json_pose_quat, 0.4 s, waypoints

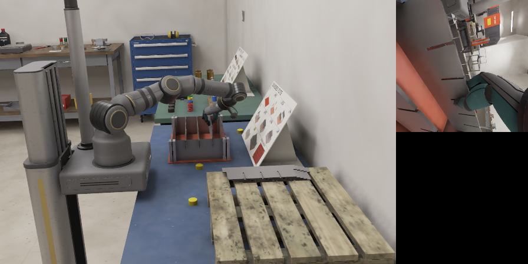R 428 391 895, -3 52 -85, -99 10 9, 0, tips 12 34 104, 21 44 106, 4 46 105. Base. Camera 320 -1358 1444, 3 95 -32, 100 -4 -3
{"arm": {"position": [0.428, 0.391, 0.895], "rotation": [0.167, -0.636, 0.723, 0.211], "gripper": 0.000, "thumb": [0.012, 0.034, 0.104], "index": [0.021, 0.044, 0.106], "middle": [0.004, 0.046, 0.105]}, "base": [0.000, 0.000, 0.000]}

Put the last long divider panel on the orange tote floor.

{"arm": {"position": [0.428, 0.391, 0.891], "rotation": [0.168, -0.636, 0.723, 0.211], "thumb": [0.014, 0.052, 0.097], "index": [0.018, 0.034, 0.101], "middle": [0.004, 0.038, 0.100]}}
